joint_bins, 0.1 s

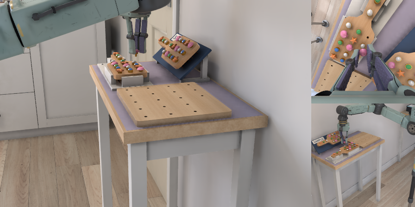R joints -3 104 -85 84 -76 97 -37, 616 406 82, 0 0 -100, 82 57 0, 18. Torso joints 543. Camera 412 -730 317, 21 92 -34, 97 -23 0

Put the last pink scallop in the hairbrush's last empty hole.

123 128 127 122 127 130 118 0 128
